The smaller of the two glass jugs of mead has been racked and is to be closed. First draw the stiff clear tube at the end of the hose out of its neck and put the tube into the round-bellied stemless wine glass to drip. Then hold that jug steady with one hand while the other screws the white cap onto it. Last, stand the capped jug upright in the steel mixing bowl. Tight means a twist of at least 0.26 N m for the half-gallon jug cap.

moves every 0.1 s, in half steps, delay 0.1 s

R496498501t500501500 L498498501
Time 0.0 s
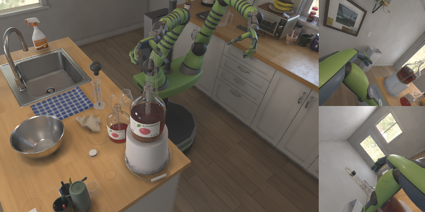C543 R495644474529527408408482466118t515472641i523610644m506610644e539656620 L611667548423550460456503590118t515527641i523390644m506390644e616648684

R494500500500496504500t500506502i500494500m500494500
R488502498499492509500t500511502i500488500m500488500
R481504497498484518500t500511504i500488500m500488500 L497498503
R476504492499476524500t500511501i500488500m500488500
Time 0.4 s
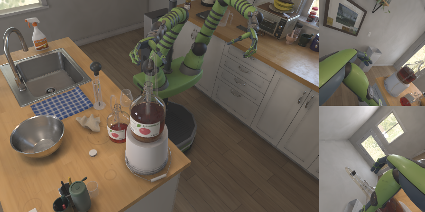C543 R494644474531528409410478463101t515483644i523599644m506599644e532653623 L611667548423550460456503590118t515527641i523390644m506390644e616648684

R472506489499472530500t500509499i500488500m500488500
R471508488498470533500t500505498i500488500m500488500
R473510485499470535500t500505500i500488500m500488500
R474512484499470535500t500506501i500488500m500488500
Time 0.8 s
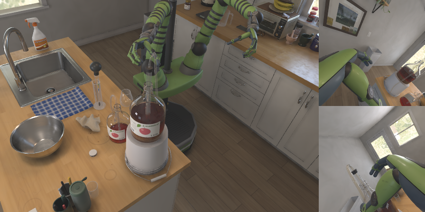C543 R490645473539534414421464450079t515490646i523583644m506584644e503646627 L611667548423550460456503590118t515527641i523390644m506390644e616648684

R476512484498470533500i500488500m500488500
R476510484498470533500t500507499i500488500m500488500
R477510485497470531500t500507501i500489500m500488500
R477508485497470531500t500511502i500495500m500495500
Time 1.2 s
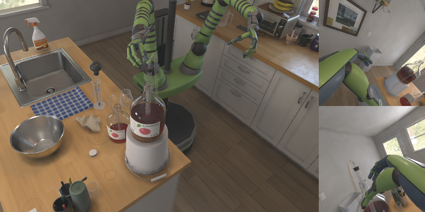C543 R487647471545540420436452440056t515498644i523569644m506570644e483646626 L611667548423550460456503590118t515527641i523390644m506390644e616648684

R478508487499470530500t500512502i500497500m500496500
R477508485500470532500t500511501
R477508485499470535500t500511500
R477508485497468536500t500505501i499495499m500497499
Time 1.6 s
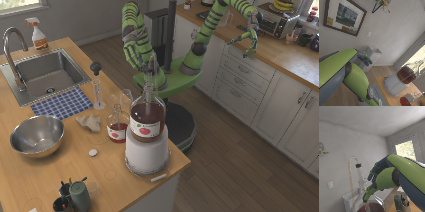C543 R484649469550549428458441431036t515513646i523564644m506564644e457651620 L611667548423550460456503590118t515527641i523390644m506390644e616648684

R475510486498468537500t499500500i500499500m500500499e408536452
R475512486500468539500t499502500i500501500m500501500
R476516488501470540500
R478518494504472542500t500503500
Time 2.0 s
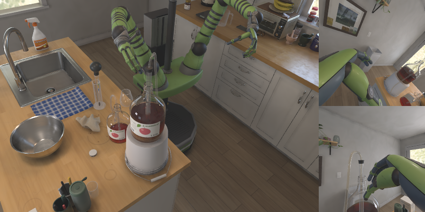C543 R480652467550559437484435426032t515517647i523564644m506564643e444656613 L610667548423550460456503590118t515527641i523390644m506390644e616648684

R478524498507478545500
R480530504509482546500
R481536507512488547500
R482540514513494549500
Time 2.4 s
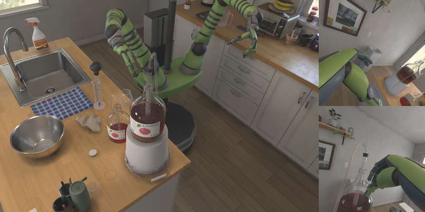C543 R476657467541573445508437423031t515518647i523564644m506564644e443657608 L610667548423550460456503590118t515527641i523390644m506390644e616648684

R485544517515500548500
R487548520516506547500
R490552523516510547500
R491554525516512547500
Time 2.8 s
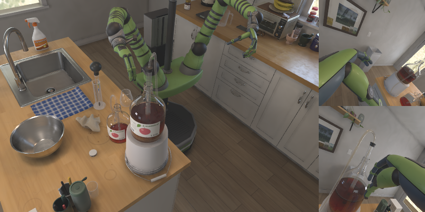C543 R472665470520585451522447418031t515518647i523564644m506564644e449653610 L610667548423550460456503590118t515527641i523390644m506390644e616648684

R492556524516514547500
R492558524518514547500
R492558523518516547500
R492558524518516545500
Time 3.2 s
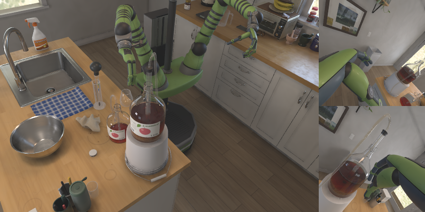C543 R470675474494591458527461412031t515518647i523564644m506564644e457650612 L611667548423550460456503590118t515527641i523390644m506390644e616648684

R491558525516516545500
R491558525516514545500
R491560525516514547500
R492562523518514547500
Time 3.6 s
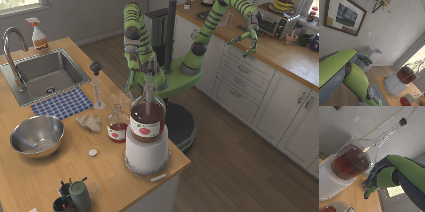C543 R467684478468589468527476407031t515518647i523564644m506564644e465647613 L611667548423550460456503590118t515527641i523390644m506390644e616648684

R492562523518514547500
R492562523516514545500
R490560523515514544500
R491552521514512540500
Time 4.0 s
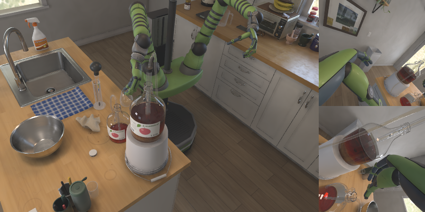C543 R464694482445581479524491403031t515518647i523564644m506564644e472645612 L611667548423550460456503590118t515527641i523390644m506390644e616648684

R491542516511510532500
R494528511507508523500
R497516508
R498508505502502506500
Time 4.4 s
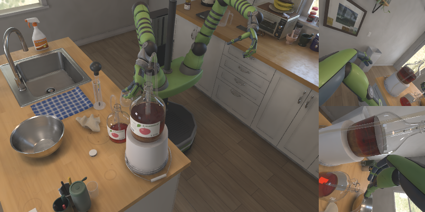C543 R462699484433573486520499402031t515518647i523564644m506564644e476645609 L611667548423550460456503590118t515527641i523390644m506390644e616648684

hold
hold
R499498503
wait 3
R500498504
hold
hold
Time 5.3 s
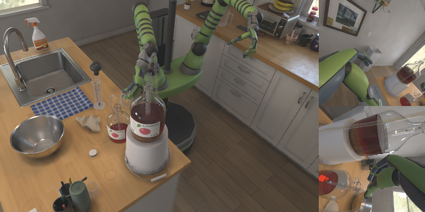C543 R462699484432572486520500402031t515518647i523564644m506564644e476645610 L611667548423550460456503590118t515527641i523390644m506390644e616648684

R499498503
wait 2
R489516500
R479532495
R471548492
R467554492
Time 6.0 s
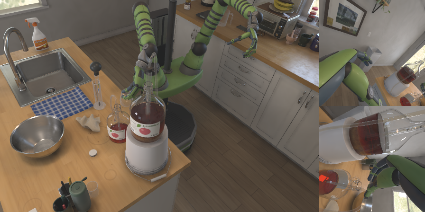C543 R461702484432572486520500402031t515518647i523564644m506564644e476645609 L611667548423550460456503590118t515527641i523390644m506390644e616648684

R465548492
R465538492500500500500
R465528494
R470520495
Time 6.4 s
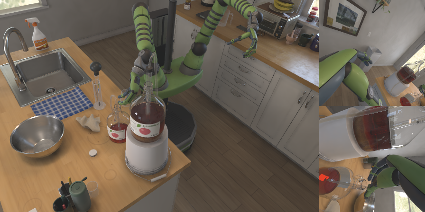C543 R455710482432572486520500402031t515518647i523564644m506564644e475645606 L611667548423550460456503590118t515527641i523390644m506390644e616648684

R478512498
hold
hold
Rt500502500i500497500m500497500
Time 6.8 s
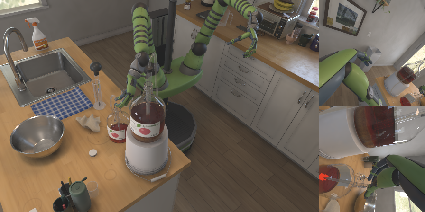C543 R452712482432572486520500402031t515518647i523564644m506564644e475645605 L611667548423550460456503590118t515527641i523390644m506390644e616648684

Rt500504500i500495500m500495500
R499498503t500504500i500495500m500495500
Rt500504500i500495500m500495500
Rt500504500i500495500m500495500
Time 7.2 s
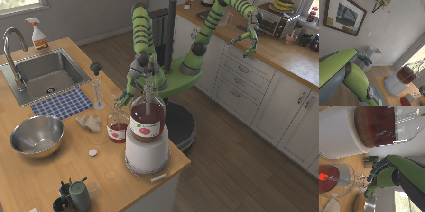C543 R452712482432572486520500402022t515522647i523559644m506559644e475645606 L611667548423550460456503590118t515527641i523390644m506390644e616648684

Rt500504500i500495500m500495500
Rt500504500i500495500m500495500
Rt500504500i500495500m500495500
Rt500504500i500498500m500495500
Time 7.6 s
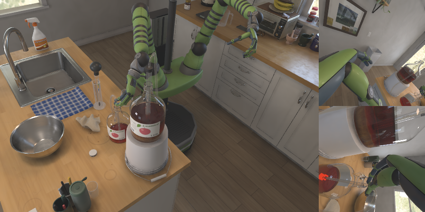C543 R452712482432572486520500402011t515526647i523553644m506552644e475645606 L611667548423550460456503590118t515527641i523390644m506390644e616648684

Ri500500499m500495500
Rt500504499m500494499
Rm500499499
Rt501500500m500498499
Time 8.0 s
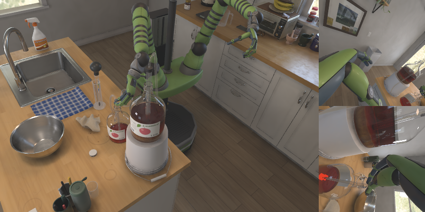C543 R452712482432572486520500402009t515527646i523552643m506550645e475645606 L611667548423550460456503590118t515527641i523390644m506390644e616648684

Rt501514500i498492497m500492497
Rt502530497i497483493m499487494
Rt502536495i496481491m499486493
R499496503t503530496i497485493m499488495
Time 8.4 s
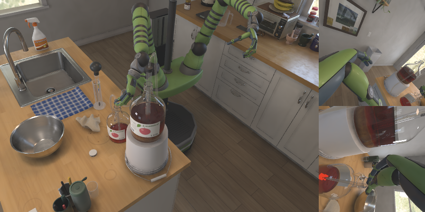C543 R452712482432572486520500402005t514530647i523550643m506550644e475645606 L611667548423550460456503590118t515527641i523390644m506390644e616648684

R498476505t503524497i498488495m500489496
R496448506t503518498i499491496m500491497
R495414509t502513499i499494497m500492497
R494386511t501508500i499497499m499494498
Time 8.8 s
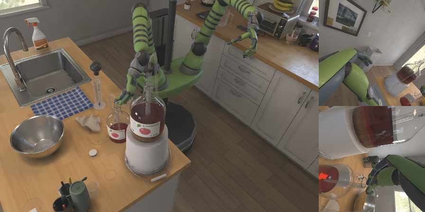C543 R452708482432572486520500402005t514529647i523549643m507550644e475645607 L611667548423550460456503590118t515527641i523390644m506390644e616648684

R492368512t501505500i499499500m499495499
R493358514
R493356514m500495498
R494356513
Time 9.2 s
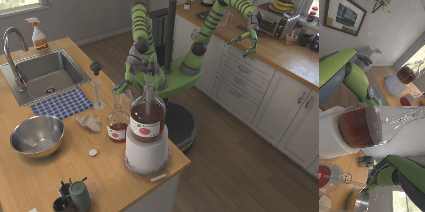C543 R451688483432572486520500402007t515528647i522550643m506550645e473645610 L611667548423550460456503590118t515527641i523390644m506390644e616648684

R494354511i500498499
R494354511
R492354512
R494360517501502502500
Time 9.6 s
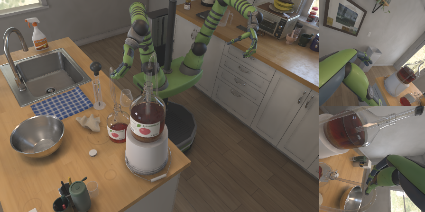C543 R450665484433572486520500402007t515528647i523550643m506550645e471646608 L611667548423550460456503590118t515527641i523390644m506390644e616648684

R498388544501510502500e509498490
R506424575501518502500e520496522
R512460607501526502500
R518486626501530502500t500508500i499498499
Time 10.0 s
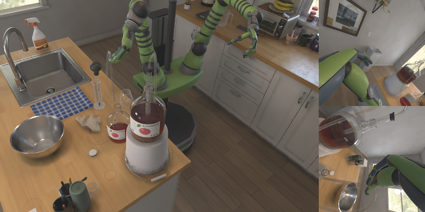C543 R450649492432572490515500401007t515528647i523550643m506550645e473645609 L611667548423550460456503590118t515527641i523390644m506390644e616648684

R519504635502534499500t500509500i499497499 L499498503
R518510639502536499500t500510499m500494497
R518512639502536499500t500511499i500496498
R518514639502536499500t500512499i499496498
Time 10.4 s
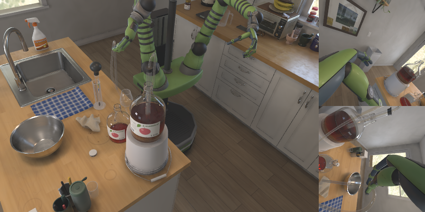C543 R452649513431572503497501400006t515528646i522549643m507550645e478646624 L611667548423550460456503590118t515527641i523390644m506390644e616648684

R518514633502534499500i499495498m499493497
R516512623502532499500
R514510600503526501500t500508500i500497499m499494498
R511506577503520501500
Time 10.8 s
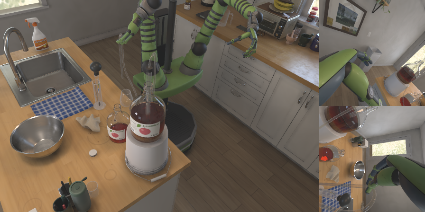C543 R455651534432572515479501402006t515529646i522549643m506550645e484648637 L611666548423550460456503590118t515527641i523390644m506390644e616648684

R506504547t500507500i500499500
R501502525t500509500i499498499
hold
R500500504499502498500t501511500i499497499m500494497
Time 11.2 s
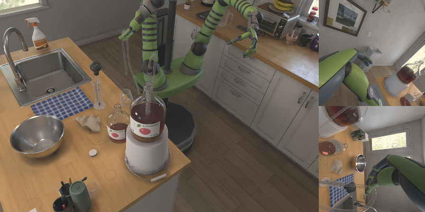C543 R456652542433571520473502404006t515528646i522549643m506550645e487650640 L611667548423550460456503590118t515527641i523390644m506390644e616648684

Rt501512499i499496498
Rt501513499m500493497
Rt500507500i500499499m500495498
hold
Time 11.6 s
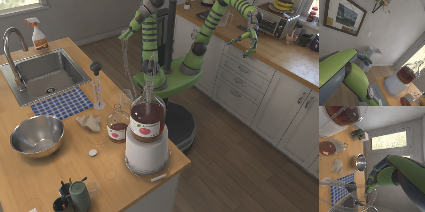C543 R457652542434572520472502404006t515529646i522549643m506550645e487650640 L611667548423550460456503590118t515527641i523390644m506390644e616648684

Rt500508500i500498499m500494498
Rt500509500i500497499
Rt500511500i499496499m500494497
Rm499493497
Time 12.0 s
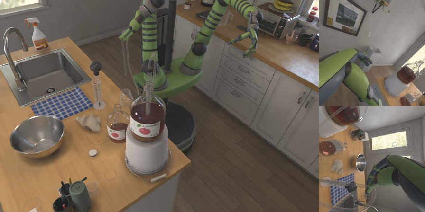C543 R457652542434572520472502404006t515528646i523549643m507550645e487650640 L611667548423550460456503590118t515527641i523390644m506390644e616648684

Rt500512499i499496498
Rt500508500i500498499m500494498
Rt500507500i500499500m500495498
hold
